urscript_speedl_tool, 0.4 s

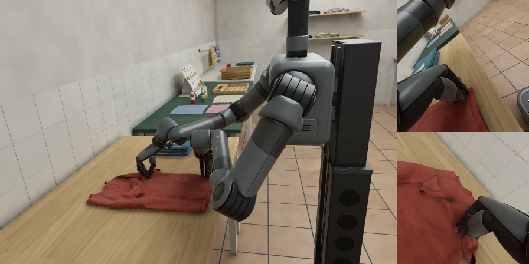R -256 564 1117, -3 100 -1, -99 -3 -17, 0, tips 14 38 124, 24 49 125, 6 53 125, -13 48 121. L 7 562 1079, 0 100 0, -8 0 -100, 0, tips 14 -46 124, 24 -50 125, 6 -51 125, -13 -48 121. Base. Camera 586, -2 33 94, 100 7 0

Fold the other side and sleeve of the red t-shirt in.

speedl(in_tool([0.009, 0.019, -0.059, -0.08, 0.00, 0.05]), a=5) # right
rq_move(255) # right
set_thumb([0.000, 0.000, 0.000]) # right
set_index([0.000, 0.000, 0.000]) # right
set_middle([0.000, 0.000, 0.000]) # right
set_ring([0.000, 0.000, 0.000]) # right
speedl(in_tool([0.001, 0.008, -0.047, 0.00, 0.00, 0.00]), a=5) # left
rq_move(255) # left
set_thumb([0.000, 0.000, 0.000]) # left
set_index([0.000, 0.000, 0.000]) # left
set_middle([0.000, 0.000, 0.000]) # left
set_ring([0.000, 0.000, 0.000]) # left
set_base([0.000, 0.000, 0.000])
